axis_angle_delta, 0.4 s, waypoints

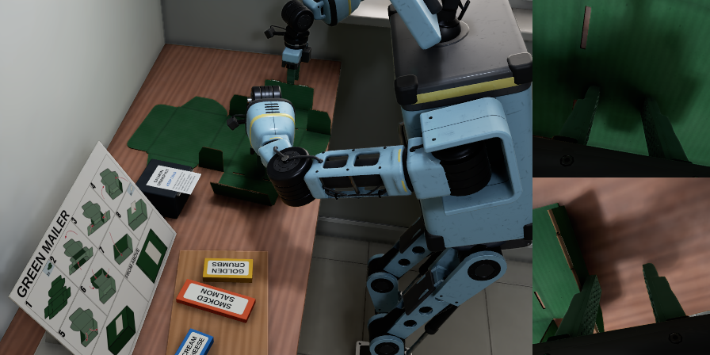R 379 -434 910, 2 2 -100, -20 -98 -2, 44. L 430 -110 855, 1 0 -100, -19 -98 0, 43. Base. Camera 314 1189 1982, 6 -74 -67, -100 -10 2

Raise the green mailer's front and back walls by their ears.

right position: 2.1 3.1 4.1; rotation: 0.19 0.98 0.05 5.1; gripper: 4.4
left position: -1.2 1.4 5.7; rotation: -0.20 -0.98 -0.01 8.0; gripper: 4.4
base: 0.0 0.0 0.0
